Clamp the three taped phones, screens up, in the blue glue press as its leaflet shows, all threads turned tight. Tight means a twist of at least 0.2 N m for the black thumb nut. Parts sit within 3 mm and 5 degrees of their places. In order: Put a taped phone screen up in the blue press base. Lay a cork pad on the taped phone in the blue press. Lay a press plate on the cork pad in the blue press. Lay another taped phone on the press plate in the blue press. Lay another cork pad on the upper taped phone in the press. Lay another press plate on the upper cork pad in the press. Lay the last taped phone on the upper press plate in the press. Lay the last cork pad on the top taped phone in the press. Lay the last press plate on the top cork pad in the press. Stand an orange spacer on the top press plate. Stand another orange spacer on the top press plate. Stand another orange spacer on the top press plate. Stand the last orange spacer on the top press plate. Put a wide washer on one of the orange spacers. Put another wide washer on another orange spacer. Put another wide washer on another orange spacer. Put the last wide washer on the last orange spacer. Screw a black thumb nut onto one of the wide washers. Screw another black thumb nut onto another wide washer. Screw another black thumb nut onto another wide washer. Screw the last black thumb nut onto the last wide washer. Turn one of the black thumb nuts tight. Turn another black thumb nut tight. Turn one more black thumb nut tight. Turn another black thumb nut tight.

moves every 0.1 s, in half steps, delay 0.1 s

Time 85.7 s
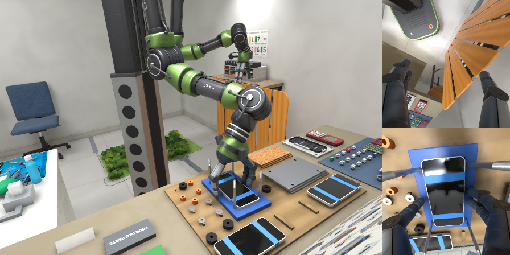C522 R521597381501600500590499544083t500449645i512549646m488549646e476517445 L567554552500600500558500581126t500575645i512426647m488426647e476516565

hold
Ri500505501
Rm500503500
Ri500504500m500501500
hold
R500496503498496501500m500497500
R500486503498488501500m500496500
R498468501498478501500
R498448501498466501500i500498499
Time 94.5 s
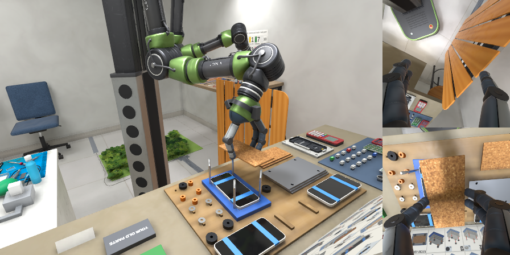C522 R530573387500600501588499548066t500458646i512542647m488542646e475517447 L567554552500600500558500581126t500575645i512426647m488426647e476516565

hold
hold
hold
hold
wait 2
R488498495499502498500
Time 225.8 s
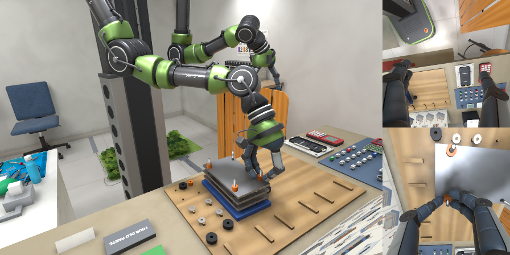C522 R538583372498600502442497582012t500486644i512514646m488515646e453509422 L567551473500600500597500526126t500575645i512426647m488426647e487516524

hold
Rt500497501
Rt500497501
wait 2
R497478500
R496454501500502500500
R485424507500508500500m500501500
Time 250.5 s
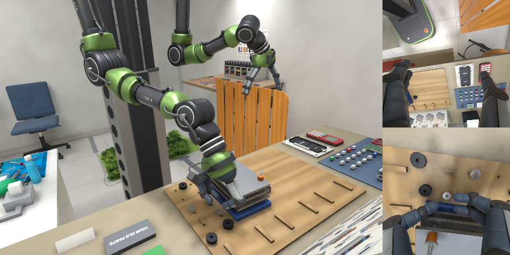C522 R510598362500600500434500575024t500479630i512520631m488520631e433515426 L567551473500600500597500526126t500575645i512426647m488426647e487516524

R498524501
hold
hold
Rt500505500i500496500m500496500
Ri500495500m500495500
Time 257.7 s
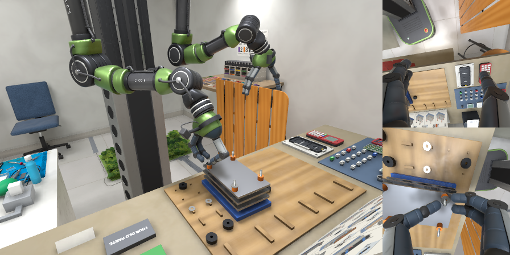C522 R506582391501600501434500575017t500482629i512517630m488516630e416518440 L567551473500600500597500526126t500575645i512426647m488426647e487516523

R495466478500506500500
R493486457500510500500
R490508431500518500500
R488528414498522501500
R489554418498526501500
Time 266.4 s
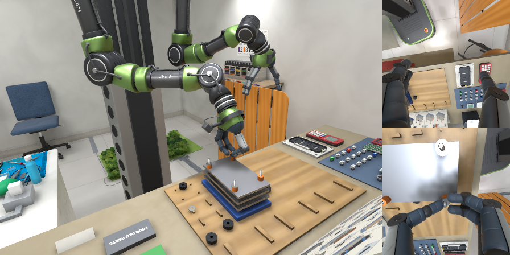C522 R524584400507600502452502588007t500486629i512511630m488510630e429517436 L567551473500600500597500526126t500575645i512426647m488426647e487516523

Rt500496500m500504500
Rt500499500
Rt500501500
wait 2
R498478501
R498458501
R497444500
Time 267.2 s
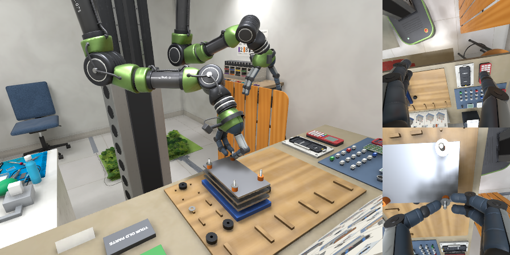C522 R524584400507600502452502588016t500483630i512516630m488516630e429517436 L567551473500600500597500526126t500575645i512426647m488426647e487516523

R491450495t500496500i500504500m500504500
R478466479
R461482462500500503500
R439494439
R422500422498500504500
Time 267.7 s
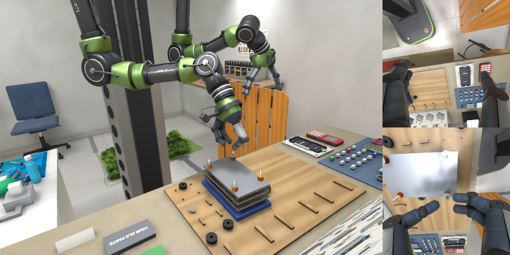C522 R522575397507600502452502587023t500479630i512519630m488519630e427517436 L567551473500600500597500526126t500575645i512426647m488426647e487516523

R412506409498500504500
R407510406
R407518406497500505500
R409530409497500505500
R421550420497500505500
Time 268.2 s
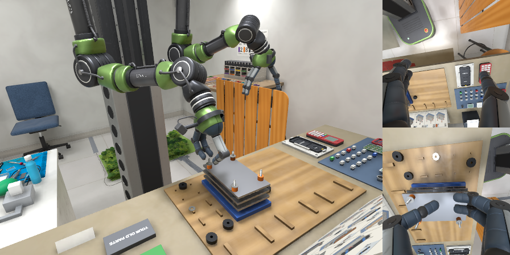C522 R505577379504600502451501587024t500479630i512520631m488520630e420518438 L567551473500600500597500526126t500575645i512426647m488426647e487516523

R435566434497500505500
R456568456
R475558476498500504500
R488538492
hold
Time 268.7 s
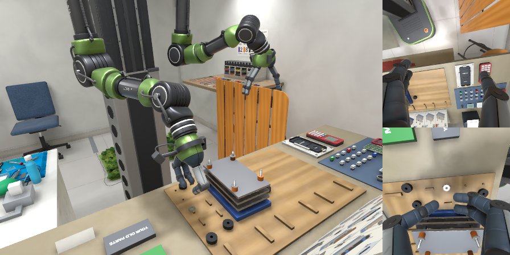C522 R493588367501600500451500587024t500479630i512520631m488520630e419518437 L567551473500600500597500526126t500575645i512426647m488426647e487516523

hold
hold
hold
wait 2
R498516501
R498534501
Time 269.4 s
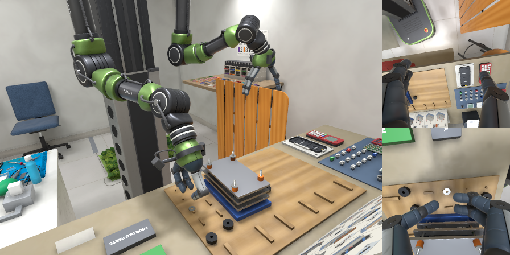C522 R492591366500600500451500587024t500479630i512520631m488520630e420518437 L567551473500600500597500526126t500575645i512426647m488426647e487516523

R498552501
R501558502
R500552503
R498540501
R498524501
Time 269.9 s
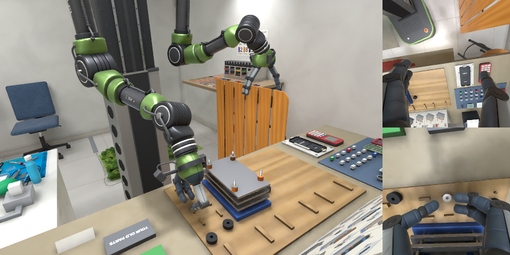C522 R493600366500600500451500587024t500479630i512520631m488520630e422517435 L567551473500600500597500526126t500575645i512426647m488426647e487516523

hold
hold
Rt500504500i500496500m500496500
Rt500505500i500495500m500495500
Rt500505500i500495500
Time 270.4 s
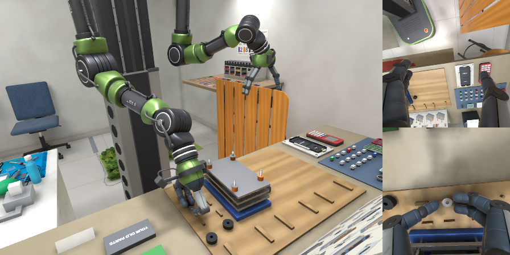C522 R493603366500600500451500587023t500480630i512519630m488519630e422517435 L567551473500600500597500526126t500575645i512426647m488426647e487516523

Rt500505500i500495500m500495500
Rt500505500i500495500m500495500
Rt500505500i500495500m500495500
Rt500500499i500495500m500495500
Rt500499500i500495500m500495500
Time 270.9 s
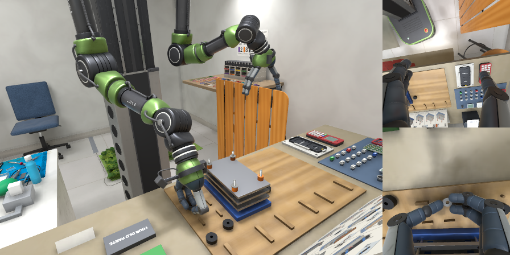C522 R493603366500600500451500587008t500487630i512512631m488512630e422517435 L567551473500600500597500526126t500575645i512426647m488426647e487516523

Ri500495500m500495500
Ri500495500m500495500
Rt500502499i500500499m500500499
Rt500504497i500499498m500499498
Rt500505498i500498498m500498498
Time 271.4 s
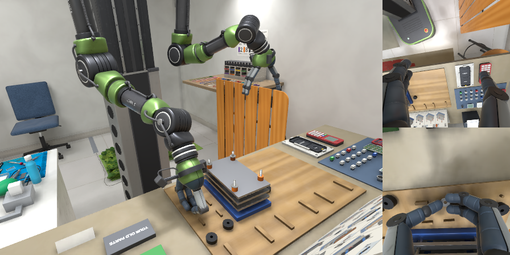C522 R492603367500600500451500587004t500486630i512507631m488507631e422517435 L567551473500600500597500526126t500575645i512426647m488426647e487516523

hold
hold
hold
hold
R498498501
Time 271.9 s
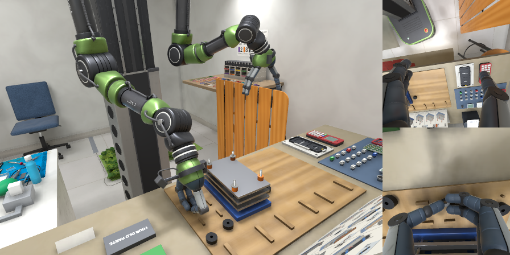C522 R493603366500600500451500587002t500488628i512507630m488507630e422517435 L567551473500600500597500526126t500575645i512426647m488426647e487516523

R498496501
R498490501
R498472501
R500448503499500498500
R511418504
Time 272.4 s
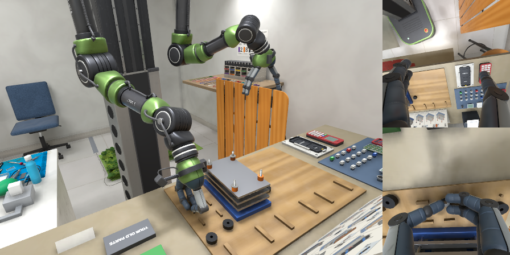C522 R493602366500600500451500587001t500488629i512507630m488507630e422517435 L567551473500600500597500526126t500575645i512426647m488426647e487516523

R525396505
R552392509497500500500
R575400513497500500500
R602424517
R619444518497500497500
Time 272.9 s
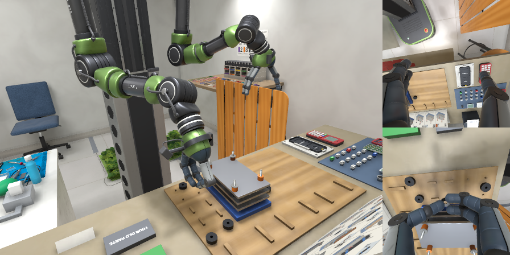C522 R499583368501600498451502587001t500488629i512507630m488507630e422517436 L567551473500600500597500526126t500575645i512426647m488426647e487516523

R629464521
R632476521497500497500
R630484522
R622490522
R598500518499500498500
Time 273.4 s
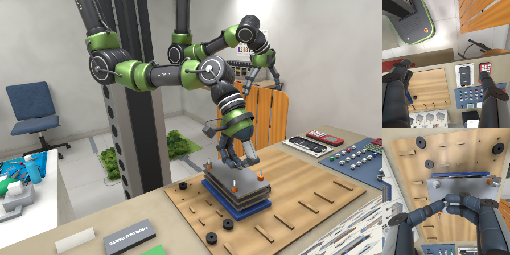C522 R525576371502600497451504587001t500488629i512507630m488507630e439515428 L567551473500600500597500526126t500575645i512426647m488426647e487516524

R568508514
R536510506
R515506503499498498500
hold
hold
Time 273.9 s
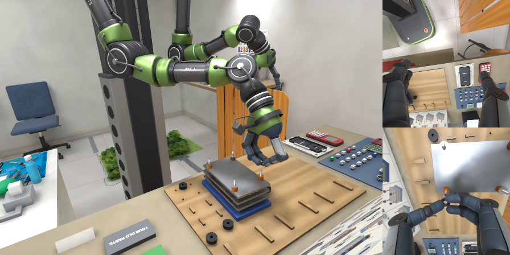C522 R539577373502600496451504587001t500488629i512507630m488507630e450511425 L568551473500600500597500526126t500575645i512426647m488426647e487516524

R496498501499500498500
R498498501
hold
hold
hold
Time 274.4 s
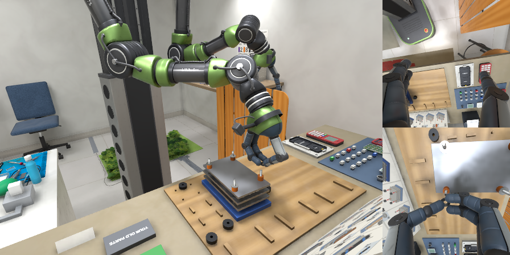C522 R539577373503600495451505587001t500488629i512507630m488507630e450511425 L567551473500600500597500526126t500575645i512426647m488426647e487516524

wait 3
R497498500
hold
hold
R490500498507500499500
R486502496512500498500
R485504494513500497500
R486506496510500497500
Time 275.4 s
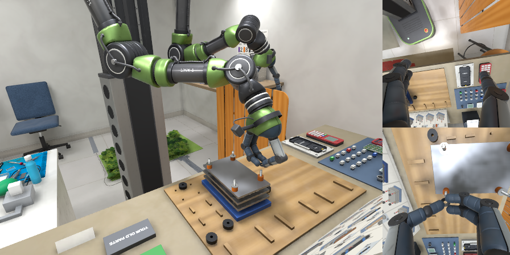C522 R538577373503600499451502587001t500488629i512507630m488507630e450511424 L568551473500600500597500526126t500575645i512426647m488426647e487516524

R490510498
R494514499
R498518501
R498518501
R498512501
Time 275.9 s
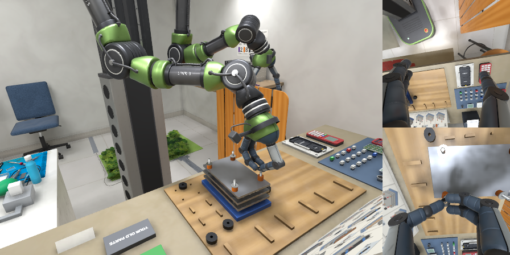C522 R537580373504600503451500587001t500488629i512507630m488507630e449511424 L567551473500600500597500526126t500575645i512426647m488426647e487516524

hold
hold
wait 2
R497506500i500499499m500499499
R497512500t500500499i500502500m500502500
R497516500t500497500i500506500m500506500
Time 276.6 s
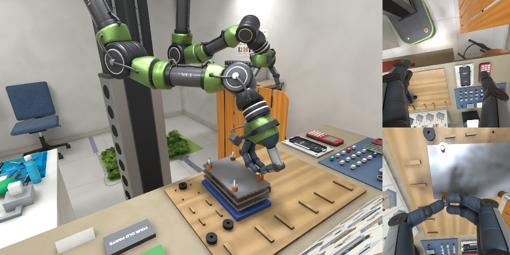C522 R537581373504600503451500587001t500488629i512507630m488507630e449511424 L568551473500600500597500526126t500575645i512426647m488426647e487516524

R496514501t500497501i500506500m500507500
R496510501t500494501i500508500m500509500
R498504501t500496501m500505500
Ri500503500
hold
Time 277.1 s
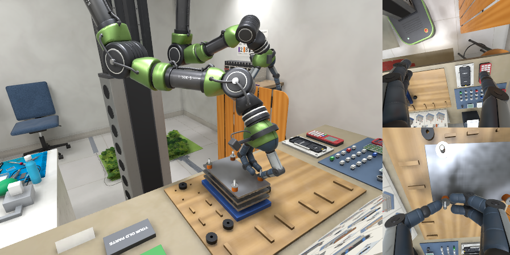C522 R537584372504600503451500587015t500484629i512515630m488515630e450511423 L567551473500600500597500526126t500575645i512426647m488426647e487516524

hold
hold
R498480501
R498462501
R498446501
R496446501
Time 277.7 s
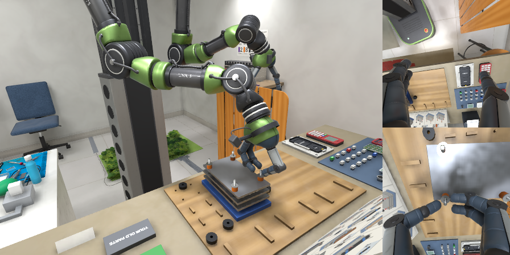C522 R537581373504600503451500587016t500483629i512516630m488516630e449511424 L567551473500600500597500526126t500575645i512426647m488426647e487516524

R497452500
R497462500
R498474501
hold
R498494501
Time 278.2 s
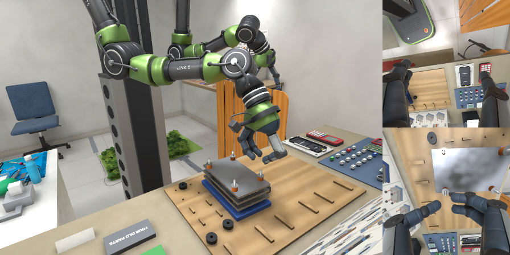C522 R537573373504600503451500587016t500483629i512516630m488516630e448511424 L567551473500600500597500526126t500575645i512426647m488426647e487516524

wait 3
Ri500500501m500500501
Rt500493507i500507507m500507507
Rt500475516i500524516m500524516
Rt500455517i500539517m500539517
Rt500454510i500546510m500546510
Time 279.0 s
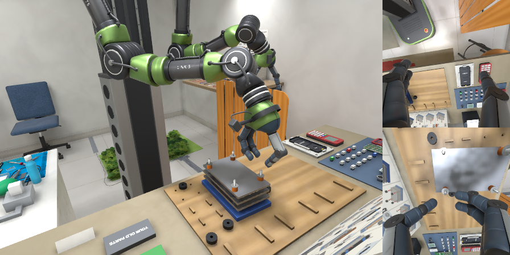C522 R537572373504600503451500587044t500468641i512530642m488530642e448511424 L567551473500600500597500526126t500575645i512426647m488426647e487516524

hold
Rt500483498i500519498m500519498
Rt500492498i500510498m500510498
Ri500506498
R497498500t500503499i500498499m500498499
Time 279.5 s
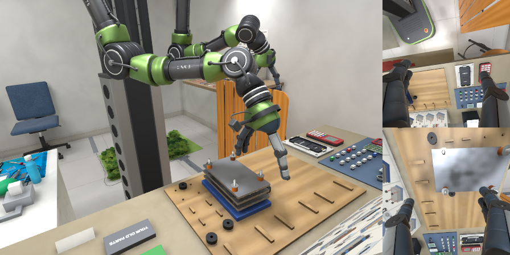C522 R537572373504600503451500587126t500426646i512572647m488572647e448511424 L567551473500600500597500526126t500575645i512426647m488426647e487516524

R489500493t500511500i500489500m500489500
R480502485500502500500t500511500i500489500
R470504476t500511499i500490499m500490499
R463504471500504503500t500510499i500490499m500490499
R455506464500504503500t500511500i500489500m500490500
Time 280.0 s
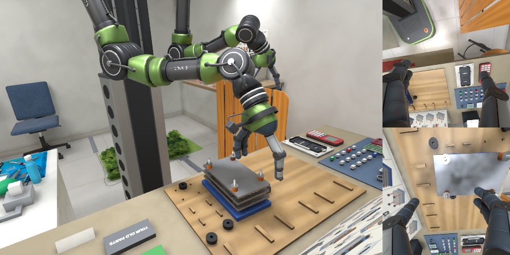C522 R534573370504600503452500588104t500439646i512560647m488560647e447512424 L567551473500600500597500526126t500575645i512426647m488426647e487516524

R450508461500504503500t500512500i500488500m500488500
R446508456498504501500t500512500i500488500m500488500
R446508454498506501500t500512500i500488500m500489500
R445508452498506501500t500512500i500488500m500488500
R443510453498506501500t500512500i500488500m500488500
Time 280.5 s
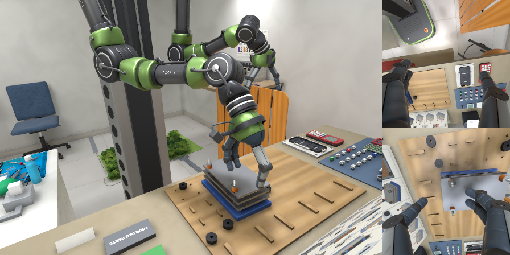C522 R525574361503600502455499589069t500456646i512542647m488543647e443513423 L567551473500600500597500526126t500575645i512426647m488426647e487516524

R448510460497504503500t500512500i500488500m500488500
R455510464497504503500t500512500i500488500m500488500
R463514471t500501500i500499500m500499500
R470520476500504503500t500505499i500496499m500496499
R479530484500504503500t500504500i500496500m500496500
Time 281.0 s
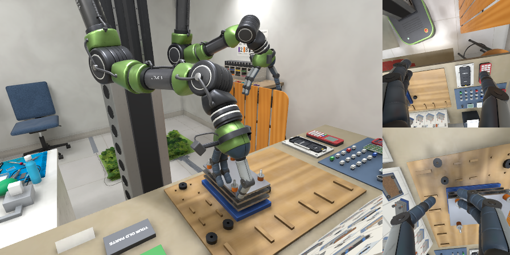C522 R515577353501600501457500590043t500470646i512529647m488530647e439514422 L567551473500600500597500526126t500575645i512426647m488426647e487516524

R488538492498504501500
R495540497498504501500t500503500i500496500m500495500
R497538500t500502500i500498500m500498500
R497532500t500506499i500496499m500496499
R498528501500502500500t500502500i500499500m500499500
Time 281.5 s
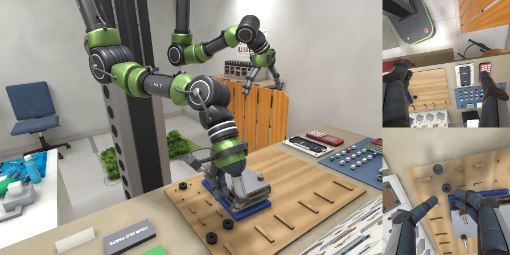C522 R513585352500600501460499592032t500475645i512524647m488525647e440513421 L567551473500600500597500526126t500575645i512426647m488426647e487516524

R498518501t500499500m500499500
hold
hold
hold
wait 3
R498516501
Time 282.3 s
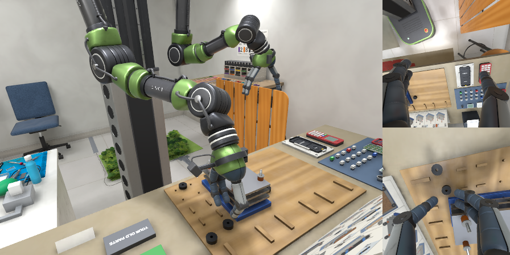C522 R513588352500600501460499592031t500475645i512523646m488524646e440513420 L567551473500600500597500526126t500575645i512426647m488426647e487516524

R498536501
R498552501
R498556501497500500500
R498550501
R498540501
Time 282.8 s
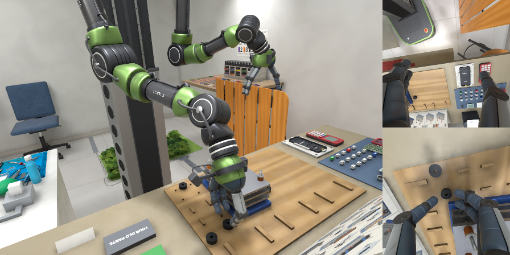C522 R513595352500600501461499592031t500475645i512523646m488524646e442512419 L567551473500600500597500526126t500575645i512426647m488426647e487516524

R498524501
R498512501
hold
Rt500504500i500496500m500496500
Ri500495500m500495500
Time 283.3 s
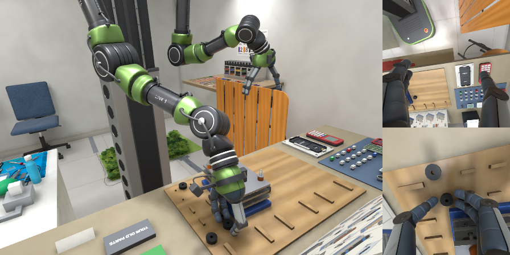C522 R513600352500600500460500592031t500475645i512523646m488524646e444511418 L567551473500600500597500526126t500575645i512426647m488426647e487516524

Rt500505500
Rt500505500i500495500m500495500
Ri500495500m500495500
Rt500505500i500495500m500495500
Rt500499500i500495500m500500499
